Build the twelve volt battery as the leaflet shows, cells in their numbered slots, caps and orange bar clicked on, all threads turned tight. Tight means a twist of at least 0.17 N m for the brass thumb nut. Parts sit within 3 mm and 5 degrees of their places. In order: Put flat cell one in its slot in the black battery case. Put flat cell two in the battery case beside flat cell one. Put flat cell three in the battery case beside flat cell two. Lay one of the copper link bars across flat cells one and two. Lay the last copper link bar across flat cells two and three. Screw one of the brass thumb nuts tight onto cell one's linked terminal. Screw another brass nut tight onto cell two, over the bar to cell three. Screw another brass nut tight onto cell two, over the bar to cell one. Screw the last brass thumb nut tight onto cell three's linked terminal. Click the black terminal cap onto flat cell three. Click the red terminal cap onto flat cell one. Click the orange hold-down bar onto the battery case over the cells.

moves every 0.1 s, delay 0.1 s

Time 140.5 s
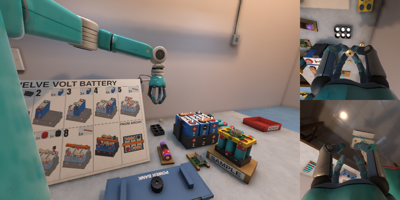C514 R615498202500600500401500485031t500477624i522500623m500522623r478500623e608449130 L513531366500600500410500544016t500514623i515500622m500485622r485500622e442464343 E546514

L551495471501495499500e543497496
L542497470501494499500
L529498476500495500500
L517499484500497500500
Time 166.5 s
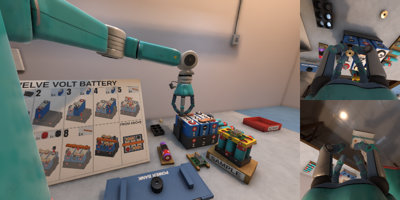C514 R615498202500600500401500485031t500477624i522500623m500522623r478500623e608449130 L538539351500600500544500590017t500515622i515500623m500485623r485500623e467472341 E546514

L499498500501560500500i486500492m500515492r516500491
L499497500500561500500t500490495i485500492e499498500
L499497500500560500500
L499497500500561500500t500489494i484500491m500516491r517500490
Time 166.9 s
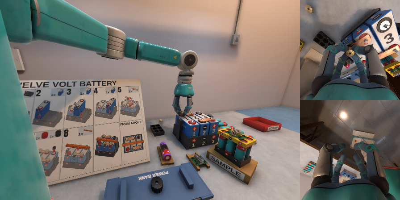C514 R615498202500600500401500485031t500477624i522500623m500522623r478500623e608449130 L538539351500600500597500523017t500515622i515500622m500485622r485500623e466472341 E546514

L499497500500561500500r518500490
L500497499500561500500m500517491
L500497499501561500500t500488494i483500491
L500497500501561500500
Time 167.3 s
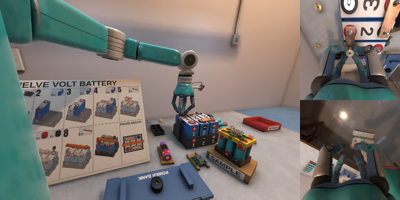C514 R615498202500600500401500485031t500477624i522500623m500522623r478500623e608449130 L538539351500600500579500438017t500515622i515500622m500485622r485500623e466473341 E546514

L499497500500561500500
L500497500500561500500
L500497500500561500500
L500497499500561500500
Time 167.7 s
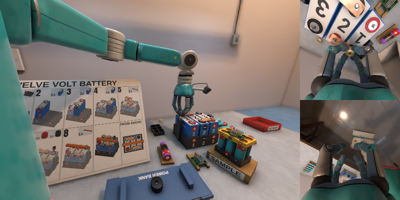C514 R615498202500600500401500485031t500477624i522500623m500522623r478500623e608449130 L538539351500600500501500400017t500515622i515500622m500485622r485500623e466474342 E546514

L500497499500561500500
L500497499500561500500
L500497499500561500500e501498500
L500497499500557500500
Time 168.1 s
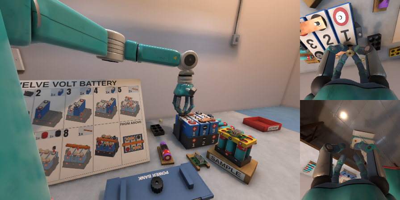C514 R615498202500600500401500485031t500477624i522500623m500522623r478500623e608448130 L538539351500600500422500437017t500515622i515500622m500485622r485500623e466475341 E546514

L500497499500536500500
L500497499500513500500
hold
hold
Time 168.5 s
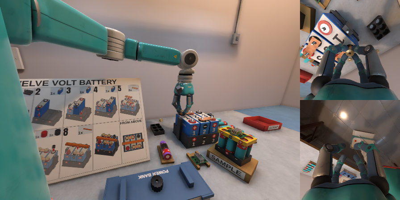C514 R615497202500600500401500485031t500477624i522500623m500522623r478500623e608448130 L538538351500600500403500475017t500515622i515500622m500485622r485500623e466474341 E546514

hold
L499497499500497500500t500491495i487500493m500513493r514500492
L499497499500494500500t500497499i495500498m500505498r505500498
L500497499500489500500t500501500i501500500m500499500r499500500
L500497499500483499500t500502500i502500500m500498500r498500500
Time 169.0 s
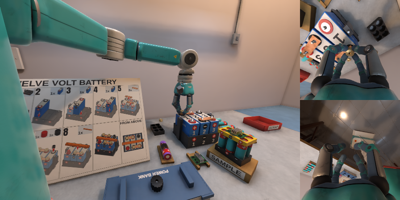C514 R615497202500600500401500485031t500477624i522500623m500522623r478500623e608448130 L538538351500600500405500469018t500516623i516500623m500484623r484500623e466474342 E546514

L500497500500473499500t500503500i503500500m500497500r497500500
L499498500500464500500t500503500i504500500m500496500r497500500
L499499499500453501500r497500500
L499499499500445500500t500502500r497500500
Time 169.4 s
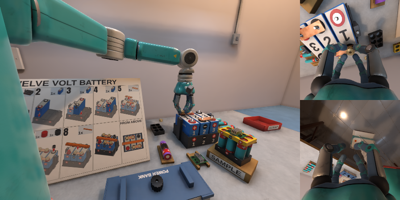C514 R615497202500600500401500485031t500477624i522500623m500522623r478500623e608448130 L538537351500600500428500431025t500520623i519500623m500481623r481500623e466473342 E546514

L499499500500441500500t500502500i502500500m500498500
L499499500500440500500r498500500
L499499499500440500500e502497500
Re500497500 L499498499500439499500i501500500
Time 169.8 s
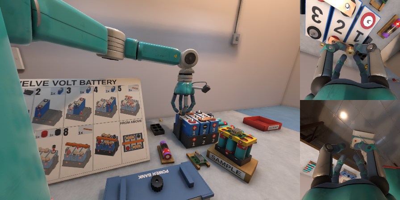C514 R615497202500600500401500485031t500477624i522500623m500522623r478500623e608448130 L538537351500600500505500400030t500522623i521500623m500479623r478500623e466473342 E546514

L499498500500439499500m500499500
L500499500500440500500
L499501499500440500500
L500498499500440500500
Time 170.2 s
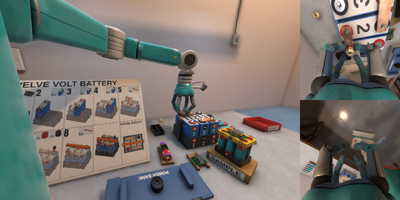C514 R615498202500600500401500485031t500477624i522500623m500522623r478500623e608448130 L538538351500600500581500441031t500522623i522500623m500478623r478500623e467472341 E546514

L499498499500440500500
L499498499500439500500
L499498499500440500500
L500499500500440500500
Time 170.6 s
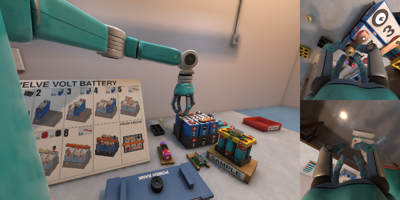C514 R615498202500600500401500485031t500477624i522500623m500522623r478500623e608448130 L538538351500600500596500526031t500522623i522500623m500478623r478500623e467472341 E546514

L500499500500440500500
L499498499500440499500
L499498499500440499500
L499498500500440500500e502496500
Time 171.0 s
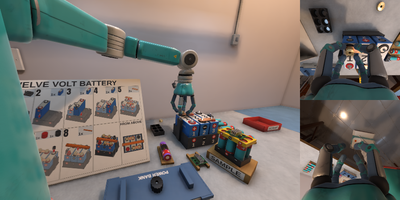C514 R615498202500600500401500485031t500477624i522500623m500522623r478500623e608448130 L538538351500600500551500586031t500522623i522500623m500478623r478500623e466471341 E546514

L500499500500440500500
L500499500500440500500
L499499499500440500500
L500498499500440500500
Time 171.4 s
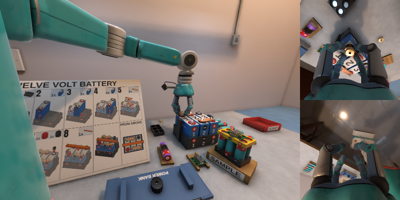C514 R615498202500600500401500485031t500477624i522500623m500522623r478500623e608449130 L538539351500600500465500594031t500522623i522500623m500478623r478500623e467471341 E546514

L500498499500439500500
L499499499500444500500e501495499
L499499500500464500500
hold
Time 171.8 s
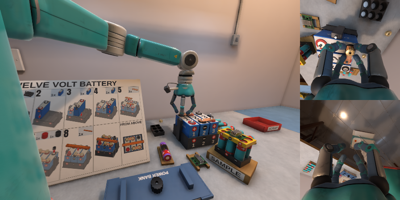C514 R615498202500600500401500485031t500477624i522500623m500522623r478500623e608449130 L538538351500600500404500528031t500522623i522500623m500478623r478500623e467469341 E546514

hold
hold
L499498499500503500500t500495500i496500500m500504500r505500500
L499498499500506500500
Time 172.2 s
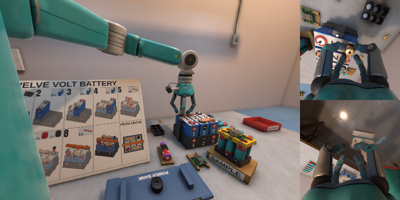C514 R615498202500600500401500485031t500477624i522500623m500522623r478500623e608449130 L538538351500600500403500524031t500522623i522500623m500478623r478500623e467469341 E546514

L499499499500511499500t500495500i496500500m500504500r506500500
L500499500500517500500t500495500i495500500m500504500r506500500
L500499500500527500500m500504500
L500498499500536500500t500499499i498500500r502500499
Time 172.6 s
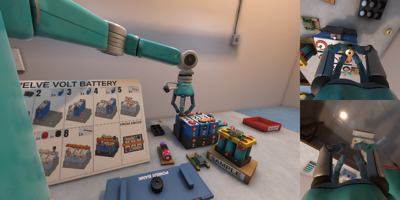C514 R615498202500600500401500485031t500477624i522500623m500522623r478500623e608449130 L538538351500600500410500543020t500516624i517500623m500482623r484500624e467469341 E546514

L500498499500545500500t500490494i488500493m500512494r514500492
L500499499500551500500t500483490i478500486m500521487r524500485
L500498499500554500500t500486493i482500490m500517490r520500489
L499498499500555500500t500485492i479500488m500520488r522500487
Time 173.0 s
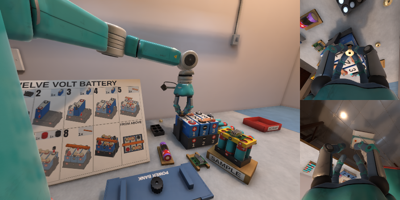C514 R615498202500600500401500485031t500477624i522500623m500522623r478500623e608449130 L538539351500600500457500590017t500514622i515500622m500485622r486500623e467470341 E546514

L499498499500555500500t500483490i477500486m500522486r524500485
L499497499500554500500m500523486r525500484
L499497499500554500500t500482489i476500485m500523485
L499497499500555500500m500524485r526500483
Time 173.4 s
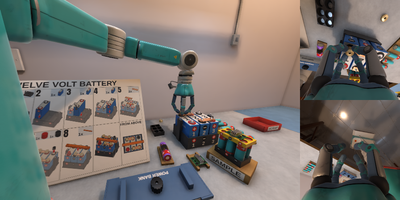C514 R615498202500600500401500485031t500477624i522500623m500522623r478500623e608449130 L538539351500600500535500594016t500514623i515500622m500485622r486500623e467471341 E546514

L499497499500555500500i475500484m500524484r527500482
L499497499500555500500t500481489m500525484
L499497500500554499500t500481488i474500483m500525483r528500481e500497501
L499497500500555499500i474500482m500526482
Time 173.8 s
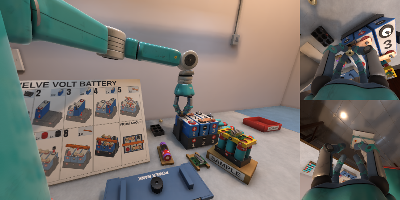C514 R615498202500600500401500485031t500477624i522500623m500522623r478500623e608448130 L538539351500600500592501539016t500514622i515500622m500485622r486500623e466473341 E546514

L499497500501555500500t500480488i473500482r529500480
L500497500501555500500t500479486i472500480m500528480r530500478
L500497500500555500500t500478485i471500479m500529479r531500477
L500497500500552500500
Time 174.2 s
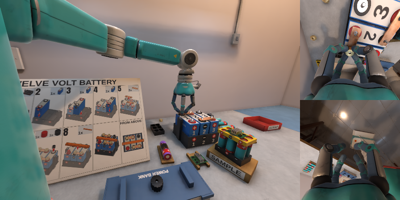C514 R615497202500600500401500485031t500477624i522500623m500522623r478500623e608448130 L538538351500600500592500461016t500514622i515500622m500485622r486500623e466471341 E546514

L500497500500544500500
L500497500500535500500
L500497500500531500500
L500497500501530499500
